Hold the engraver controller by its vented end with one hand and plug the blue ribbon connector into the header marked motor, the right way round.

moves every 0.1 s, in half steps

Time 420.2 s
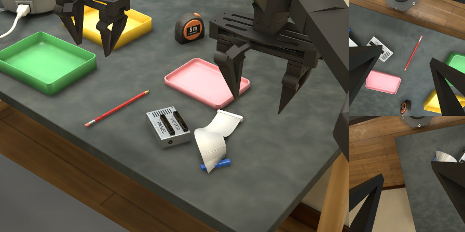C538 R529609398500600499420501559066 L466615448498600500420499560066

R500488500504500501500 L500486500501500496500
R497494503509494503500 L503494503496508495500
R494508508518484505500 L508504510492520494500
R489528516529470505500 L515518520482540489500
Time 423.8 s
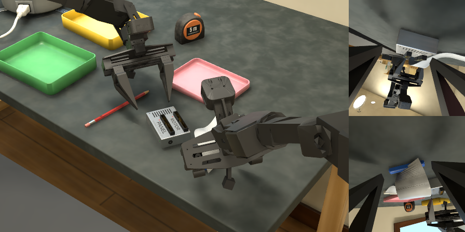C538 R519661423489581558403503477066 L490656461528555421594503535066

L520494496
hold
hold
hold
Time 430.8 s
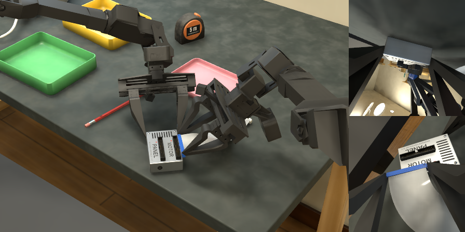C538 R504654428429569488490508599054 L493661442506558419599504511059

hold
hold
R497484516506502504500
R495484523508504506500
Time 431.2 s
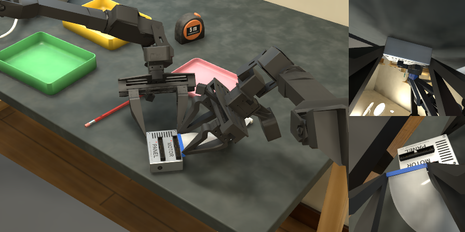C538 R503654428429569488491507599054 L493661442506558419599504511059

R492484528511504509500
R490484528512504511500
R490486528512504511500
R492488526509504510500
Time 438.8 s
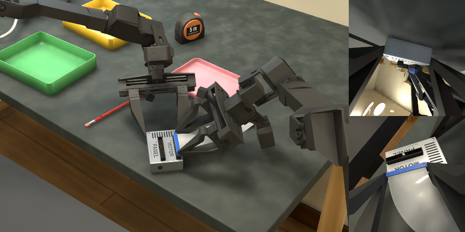C538 R502658432423564493494504600054 L493661443506558419599504511059

R510560480490496489500
R496524487496496495500
R475472502507496502500
R475450508510498505500
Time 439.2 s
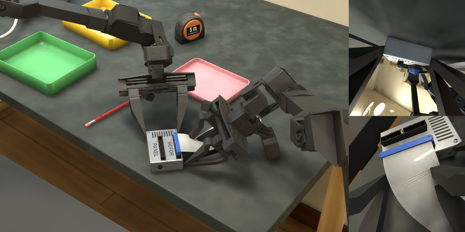C538 R505665430426567490494509599045 L493661443507558419599504511059

hold
R475452508
R475452508
hold
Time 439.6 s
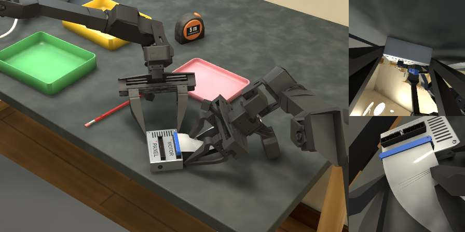C538 R505664431426566491495508600045 L493661443507558419599504511059

R498478507504500501500 L506478500501500496500
hold
hold
hold
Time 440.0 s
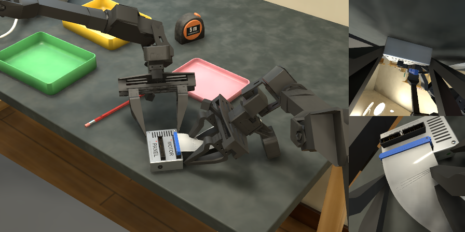C538 R505664431426566491495508600045 L493661443507558419599504511059

hold
R499478509504500501521
R497476511
R501460515509500501500
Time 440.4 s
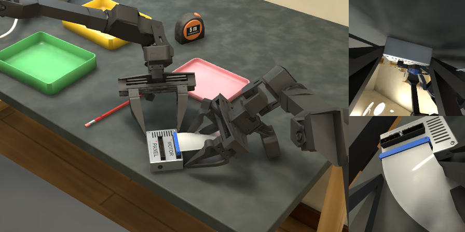C538 R505664431426566491495508600066 L493661443506558419599504511059

R501446516511500501500
R501430515511500496500
R499414515513500489500
R496404514517500475500
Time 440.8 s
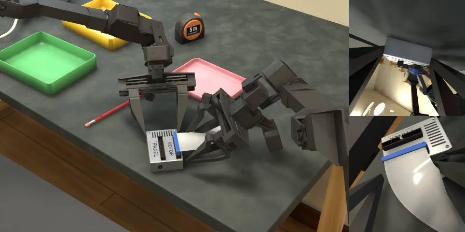C538 R506660432428569491496508600066 L493661443506558419599504511059

R492404513520498464500
R488414508522496451500
R488424508521494443496
R487442506521494436500
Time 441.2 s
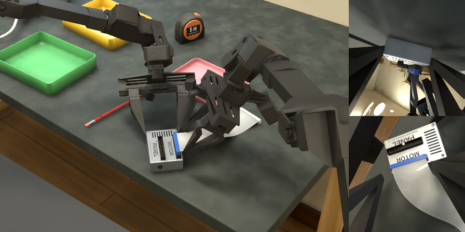C538 R505654432450586493496505600062 L493661443506558419599504511059

R487458506521494434484
R487462506521496434500
R490460509521496436486
R493460511520496445500
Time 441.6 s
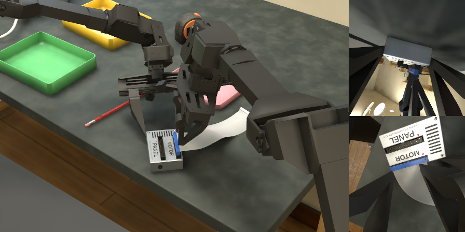C538 R503653432484599499495500600036 L493661443506558419599504511059

R495470510516496453500
R501482508506498468500
R503488509501498483500
R504488511
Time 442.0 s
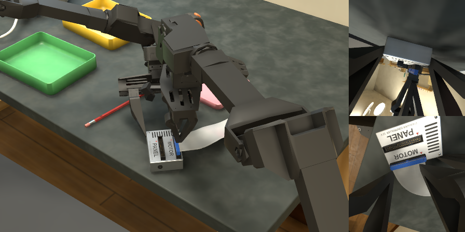C538 R502652432501600501493499600036 L493661443506558419599504511059

R505488515502500499500
R502486514
R502486512
hold
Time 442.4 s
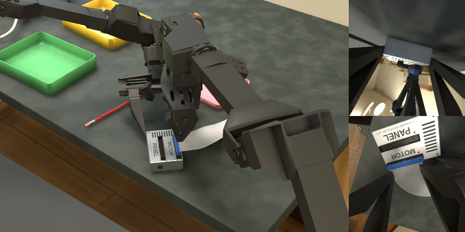C538 R502653433501600500493500600036 L493661443506558419599504511059

hold
R496488506503498503500
R493490504502496506500
R493494504
R495494504
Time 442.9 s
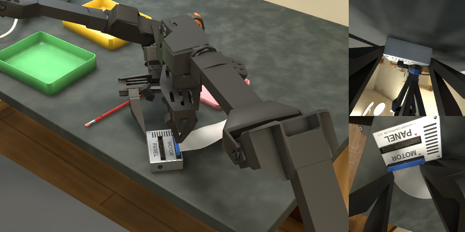C538 R502653433500600500491500600036 L493661443506558419599504511059

R497496505
R499498504501500502500
R501496504
hold
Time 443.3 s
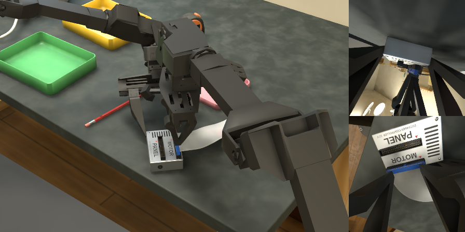C538 R501655433500600499491501600036 L493661443506558419599504511059

hold
hold
R497478503509500501500
R494472502511498503500
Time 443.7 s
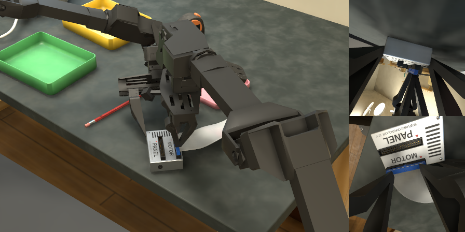C538 R502656433500600499491501600036 L493661443506558419599504511059

R494472500
R496476499509498501500
R496500495502498499500
R499524492495500497500
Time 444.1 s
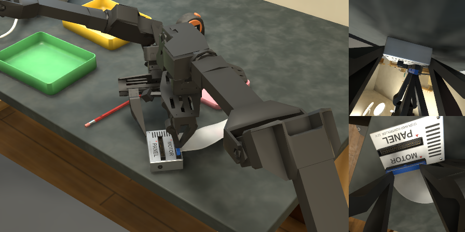C538 R502656433500600501491499600036 L493661443506558419599504511059

R501540489492500496500
R504554486490500495500
R505558484
R506560481487500494500
R506560481
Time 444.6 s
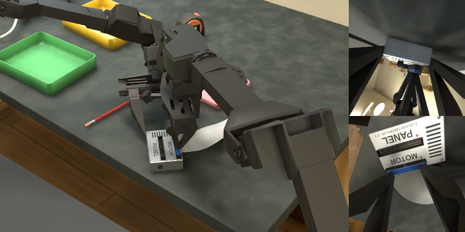C538 R502656433500600501491498600036 L493661443506558419599504511059

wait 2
R506564479485500494500
R505570477484500495500
R506576475483500493500
R506580473481500494500
R508580472
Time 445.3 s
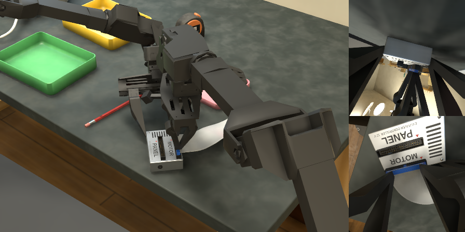C538 R502657433500600501491499600036 L493661443506558419599504511059

R506576473
R503566476484500495500
R501556479486500496500
R500552481
hold
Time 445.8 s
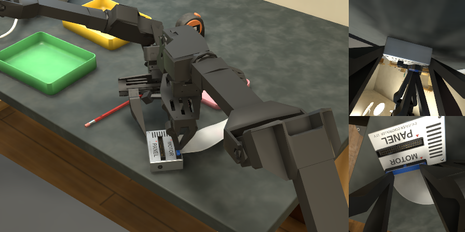C538 R502657433500600501491499600036 L493661443506558419599504511059

hold
R499534485492500496500
R498514492496500499500
R497484497503500501500
R496456501505500503524
R496450501508500504500
R495450504
hold
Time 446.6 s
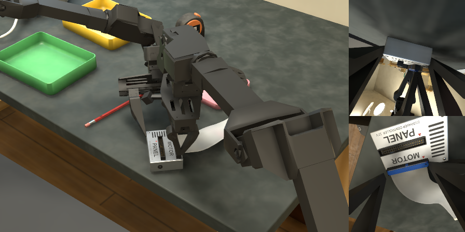C538 R502657432500600500491500600060 L493661443506558419599504511059

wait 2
R494454508
R496472508508500504500
R497490505505500503500
R497494505
R497492503504500501487
R497484503
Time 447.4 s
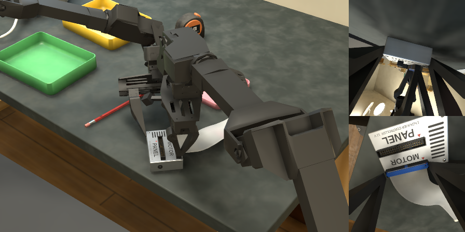C538 R502658432500600501491499600060 L493661443506558419599504511059

R495480504505500503500
R495478504
R495474504
R493468504507500502500
R492464507508500504490
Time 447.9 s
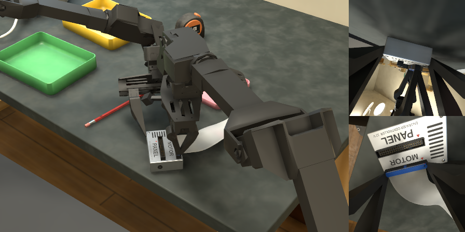C538 R502658432500600501491499600054 L493661443506558419599504511059

R490462508
hold
R491466505
R491470503507498502500
R491472503
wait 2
R492472502505500503510 L507468502500500494500
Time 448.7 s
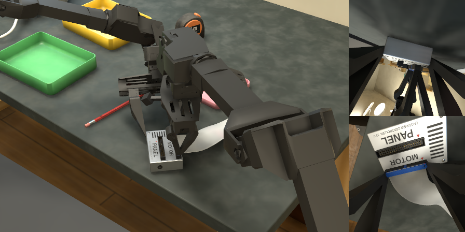C538 R502658432500600501491499600054 L493661443506558419599504510059

R494470502505500503512 L507458502498500492510
R496462501507500502500 L507454502
R496454501
R498444492
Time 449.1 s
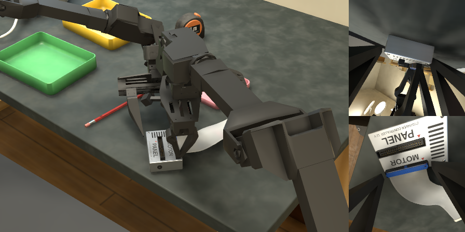C538 R501658432500600501491499600066 L493660442506557418599505510066

R500432481507500502500 L511456507
R500414462 L512442517503498489500
R501402447 L510424530
R505394433 L501402548504498488500
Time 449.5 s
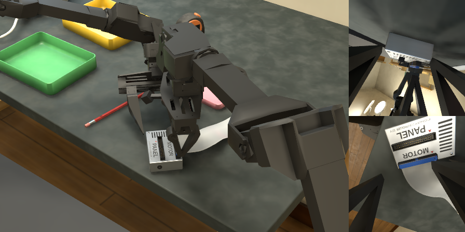C538 R502652427501600500491500600066 L493658443506557418599505510066

R509392424 L488388559
R516394421 L469382561
R522396421507500502500 L455384555502500493500
R529400421 L443386550
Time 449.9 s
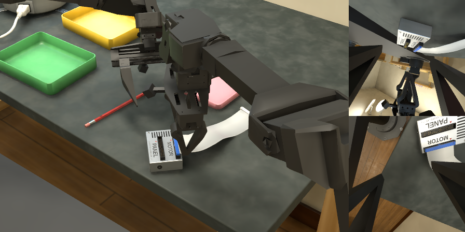C538 R504640415500600501491499600066 L489646452507557418599503511066

R531404420 L437390544
R530410425 L438394541
R524418433505500503500 L444396535
R520430445 L456410527
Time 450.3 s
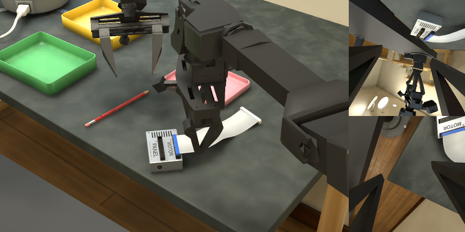C538 R509630403500600501491499600066 L480634459506557418599504510066

R515444457 L470426516
R510456472 L482446508
hold
L494466500
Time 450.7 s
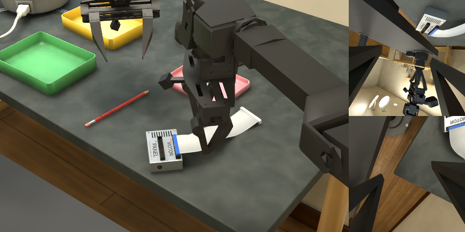C538 R511625398500600501491499600066 L477629461506557418599504510066

hold
hold
hold
hold
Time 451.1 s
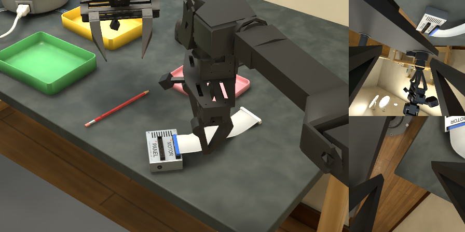C538 R511625398500600501491499600066 L476629461506557418599504510066

hold
hold
hold
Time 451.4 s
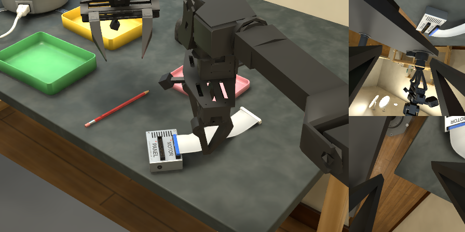C538 R511625398500600501491499600066 L476629461506557418599504510066

hold
hold
hold
hold
hold
hold
hold
hold
L496470501
done
